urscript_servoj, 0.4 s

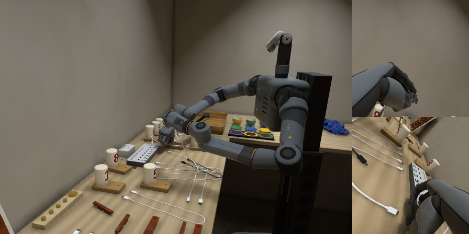R joints 48 56 -64 101 56 -40 9, 621 -125 41, 12 -6 -99, 65 76 3, 12, tips 17 27 108, 26 66 109, 6 43 75, -13 40 67. L joints 14 53 -30 110 -13 4 114, 598 103 260, 32 -87 -37, -83 -7 -56, 0, tips 19 -43 122, 24 -55 123, 6 -55 125, -14 -44 56. Torso joints 695. Base. Camera 574 1329 607, 0 -97 -26, -100 0 3
servoj([0.8364, 0.9829, -1.1237, 1.7693, 0.9753, -0.7063, 0.1499]) # right
rq_move(224) # right
set_thumb([0.017, 0.027, 0.108]) # right
set_index([0.026, 0.066, 0.109]) # right
set_middle([0.006, 0.043, 0.075]) # right
set_ring([-0.013, 0.040, 0.067]) # right
servoj([0.2466, 0.9331, -0.5215, 1.9163, -0.2236, 0.0708, 1.9886]) # left
rq_move(255) # left
set_thumb([0.019, -0.043, 0.122]) # left
set_index([0.024, -0.055, 0.123]) # left
set_middle([0.006, -0.055, 0.125]) # left
set_ring([-0.014, -0.044, 0.056]) # left
set_torso([0.695])
set_base([0.000, 0.000, 0.0000])

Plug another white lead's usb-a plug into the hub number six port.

servoj([0.7777, 0.9369, -1.1401, 1.7510, 0.8614, -0.6822, 0.2127]) # right
rq_move(225) # right
set_thumb([0.017, 0.026, 0.108]) # right
set_index([0.025, 0.066, 0.109]) # right
set_ring([-0.013, 0.041, 0.067]) # right
set_thumb([0.020, -0.059, 0.115]) # left
set_index([0.024, -0.049, 0.121]) # left
set_middle([0.006, -0.042, 0.118]) # left
set_ring([-0.013, -0.043, 0.056]) # left
set_base([0.000, 0.000, -0.0001])
